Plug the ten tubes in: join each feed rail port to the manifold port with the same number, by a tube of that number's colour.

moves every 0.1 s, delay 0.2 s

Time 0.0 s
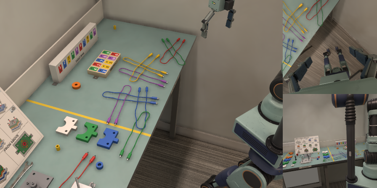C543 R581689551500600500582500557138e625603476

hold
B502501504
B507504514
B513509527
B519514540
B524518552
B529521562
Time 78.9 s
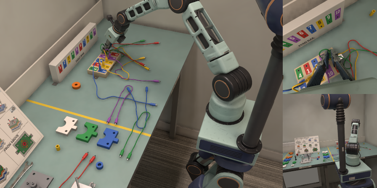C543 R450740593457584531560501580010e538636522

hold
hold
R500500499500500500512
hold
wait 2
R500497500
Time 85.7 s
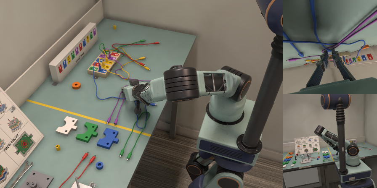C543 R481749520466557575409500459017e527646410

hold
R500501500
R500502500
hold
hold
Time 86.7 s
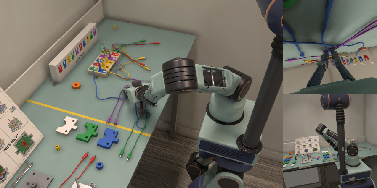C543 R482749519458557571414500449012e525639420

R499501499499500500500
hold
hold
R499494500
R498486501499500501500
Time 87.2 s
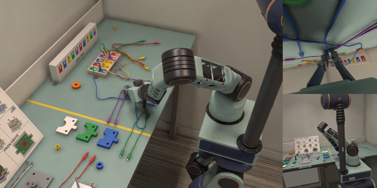C543 R482749519457557570415500447011e525638420

R496475507497503503500
R492467513493506507500
R488467518487512514500
R486470523482518520500
R485475524479521522500
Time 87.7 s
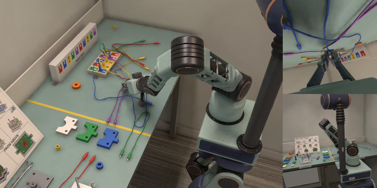C543 R479737523457560568412489453011e534624430

R484477525478521523500
R484479526478522523500
R483480527478523522500
R482482526478523520500
R482484526478523519500
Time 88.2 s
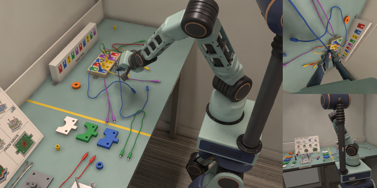C543 R470724536456568559418443505011e541612452

R482487528478524519500
R481489529478525519500e481510512
R480491530478526518500e472516508
R479493529478525517500
R481497530478526516500
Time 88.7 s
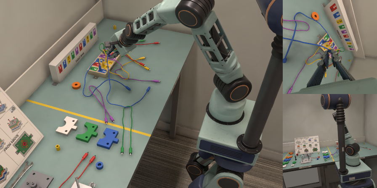C543 R459716552456576548457435563011e533616460

R481501530478527515500
R480505530478528514500
R481509529478528514500
R484517526478528513500e475530528
R487524521479527512500e479530527
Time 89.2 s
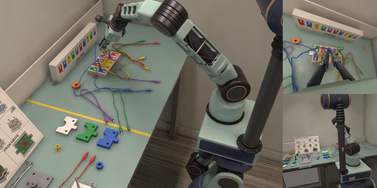C543 R448717568456582536513466593011e516630472

R492532512484521509500
R497536504490514506500
R500529499495507503500
R501518499
R501509499
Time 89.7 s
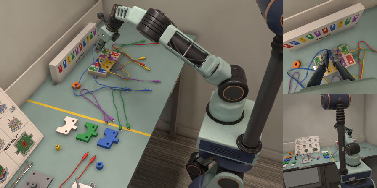C543 R443732576455585527551500586011e508642482

hold
hold
hold
R499502500502500504500
R499504500503501507500
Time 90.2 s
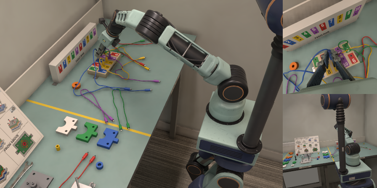C543 R443736575455585527552500586011e508643482

R501504501
R501504500501500501500e499501499
R500506499e497504499
R500505499
R500504500
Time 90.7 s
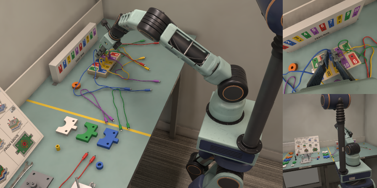C543 R443738575450581530552501585011e509641482

R500506500
R500508500499500499500
R500510500
R500512500499500498500
R500513500
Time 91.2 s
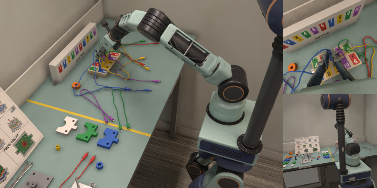C543 R443738575450581530552501585011e509641483

hold
R500513500498500498500
hold
hold
R500509500
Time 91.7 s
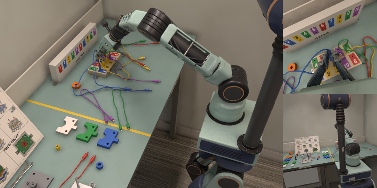C543 R443738575449581530552501585011e509641483

R500506500499500498500
R500503500
R500500500500500499500
R500499500500500500500
R500497500
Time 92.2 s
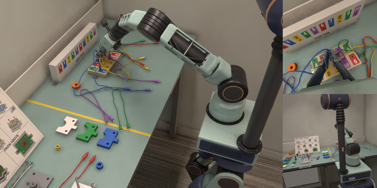C543 R443738575450581530552500585011e509641483

hold
hold
hold
R500501499499500498500
R500502498498500497500
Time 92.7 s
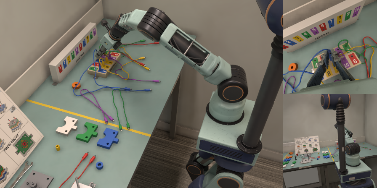C543 R443737575450581530552501585011e510640483

R500503498
R501504499500500499500
R501505500500500499500
R501507500499500499500
R501508500
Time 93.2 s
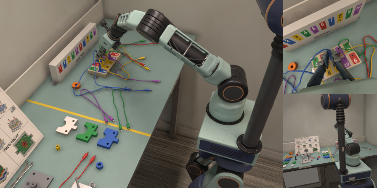C543 R443738575453583529552500585011e509642482

R501509500
R500509500499500498500
hold
hold
R501516499499500498500
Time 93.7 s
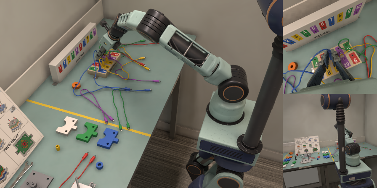C543 R444738575453583528552500585011e508642483

R502522499498500497500
R502526498
R502526498497500496500e491515502
R501527498
hold
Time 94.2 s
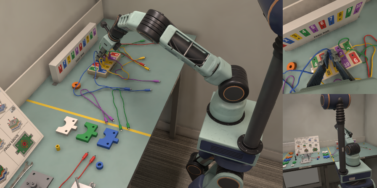C543 R444740575453583529552500585011e508644483

R500523498
R500523499
R499523499
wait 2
R500522499
R500516499498500498500
R500509499499500499500
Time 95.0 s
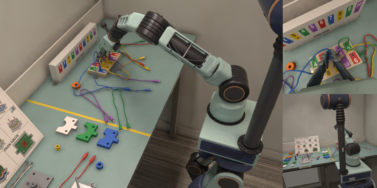C543 R444740575453584529552500585011e507644483

R499503499500500500500
R499499499
R499498500500500501500
hold
hold
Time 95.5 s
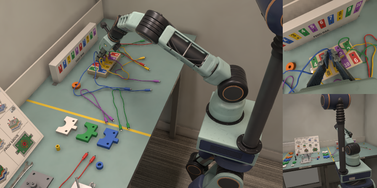C543 R444740575453583529552500585011e508643482

R499497500500500501511
hold
hold
hold
R501501500
R501494499
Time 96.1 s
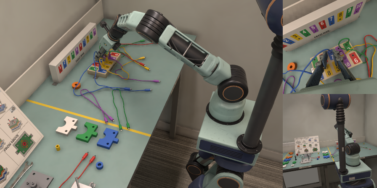C543 R443739575452583529552501585022e508642483

R502486498
R504474498499500499500
R505462498497501499500e507488492
R505450497492502498500e507490496
R505444495487504496500
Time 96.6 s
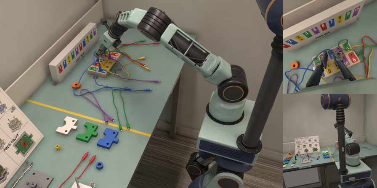C543 R444733574453583528552501585022e510639481

R509449488483506493500
R512457477480507492500
R514474463479507491500
R516490453479507491500e502497497
R515500447480507490500
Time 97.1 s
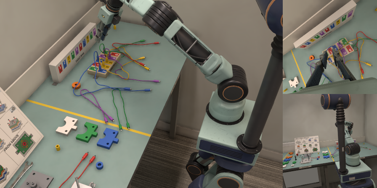C543 R450705566464593507561518577022e515634483

R515505445480508489500
R516509446480508488500
R516511447480507488500
R516513447480507488500e494505494
R516515447480507487500
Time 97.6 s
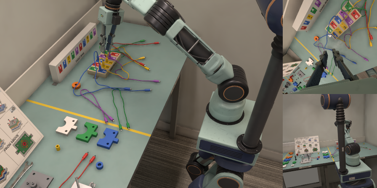C543 R459706538482596477576528558022e515632478

R516518447481507486500
R517519448481506485500
R517521449482506485500
R517523451483506485526e496505501
R517526451483505484500e498504507
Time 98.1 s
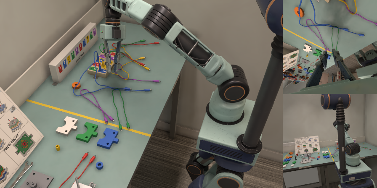C543 R468714510500585447589524538022e512635474

R518527452483505484500e497505511
R517529453485505485500e495508507
R517531453488503487500
R515531460492502491500
R512529469496501495500
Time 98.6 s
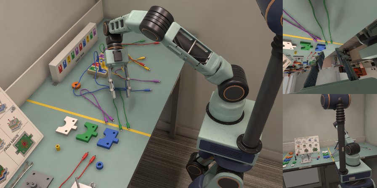C543 R478729484516563424597505524048e510639476

R507523482
R503516492500500500500
R501508497
hold
hold
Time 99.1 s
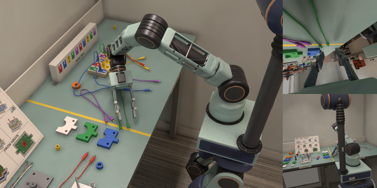C543 R483741472519557420597500523048e507643474

hold
hold
R500500500500500500474
hold
hold
hold
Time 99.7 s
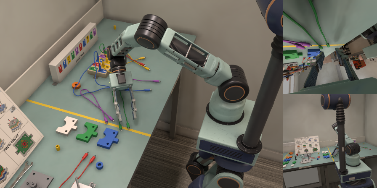C543 R483741472519557420597500523045e507643474

hold
hold
R500503500
R501507500
R502511500
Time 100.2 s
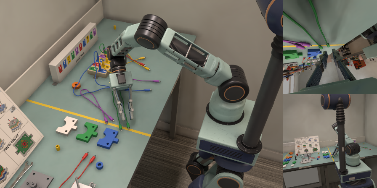C543 R483742472519557420597500523022e507643474

R502515500
R501515500
R500511500
R500507500e496505498
hold
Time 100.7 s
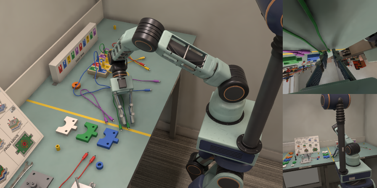C543 R484749472519557420597500523022e504647476

hold
hold
R498502500501501500490
R497501499501501500490
R497501499501500500490
R499500500500500500488
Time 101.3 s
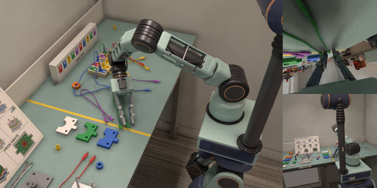C543 R483749472518557420597500523021e504647475

R499500500500500500500
hold
hold
hold
R500493500
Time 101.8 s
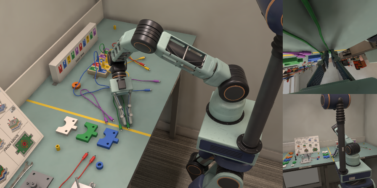C543 R483749472518557420597500523011e504647475

R499485502
R498472506501500501500
R496462511502499503500
R494453518505498507500e522470494
R492449524509497510500e527467492
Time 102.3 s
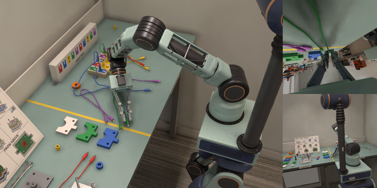C543 R482740474518559421597501523011e508640475

R491449529512496514500e530466493
R489454533514495516500
R485461538515494516500
R481467542516493516500
R477475545516493515500
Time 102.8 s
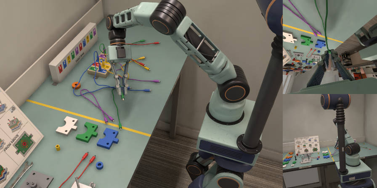C543 R476713489506577436593519532011e524623472

R475483546517494515500
R473491548518493515500
R472497548518492515500
R471502548518492514500e494505503
R471505547519493513500
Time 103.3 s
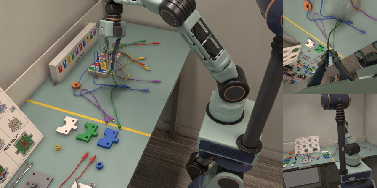C543 R463703514488592463579531552011e526621475

R470508546520493513500
R470511546520492513500
R470516546521492512500
R470520544521493511500
R471526540521493510500e487512501
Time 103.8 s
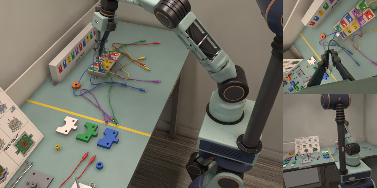C543 R446707539469595492562527573011e522625478

R473534537522493509500
R479544528520494508500
R487551518517495507500
R498548507511497504500
R508539499506499502500
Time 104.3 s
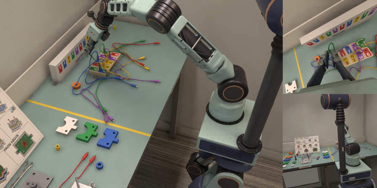C543 R432724559452585521549506587011e516632481

R513523494e505497504
R514508493
R509502495
hold
hold
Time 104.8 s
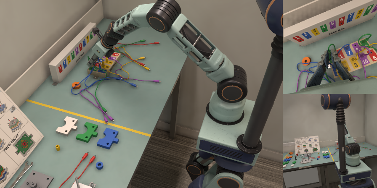C543 R436737558448581527547500588011e518630483

hold
hold
hold
hold
hold
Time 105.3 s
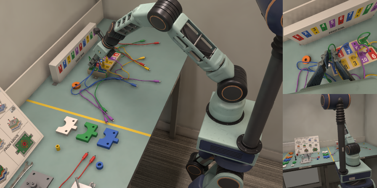C543 R436737558449581527547500588011e518630483

hold
R500502500
R500504500
R500505500
R500507500
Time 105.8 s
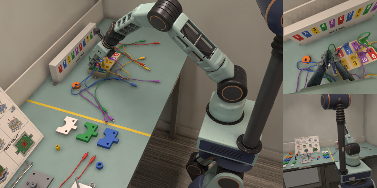C543 R436737558448581527547500588011e518630483

R500509500
R500512500499499498500
R500513500
R500515499499500497500
hold
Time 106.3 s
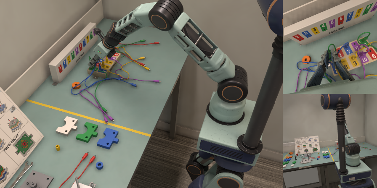C543 R437737558448581527546501589011e518630484

hold
R500511500
R500507500499500498500
R500505500499500499500
R500503500
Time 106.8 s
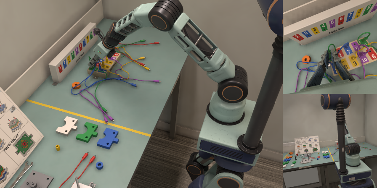C543 R436737558448581527547500588011e518630483

hold
R500502500
hold
hold
R501501499
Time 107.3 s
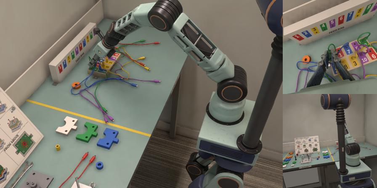C543 R436737558449581527547500588011e518630483

R502500498
R502500498
R501501499
R501502500
R501504500
R500506500
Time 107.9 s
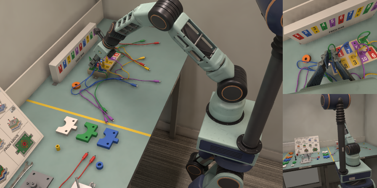C543 R437738557449582527547500588011e519630483

R500508500500500499500
R500508500499500498500
R500509499
hold
hold
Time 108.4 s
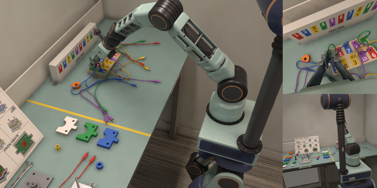C543 R437738557449582527547500588011e518630484

hold
R501515499498499498500
R502521498498499497500
R503524498498500496500
R503525497
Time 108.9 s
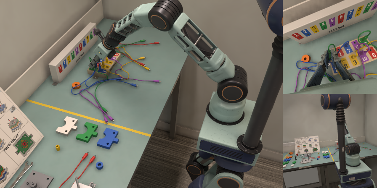C543 R437739557448581527546500589011e518631485

R503525498497500495500
R502525498
hold
R501525499
R500525499
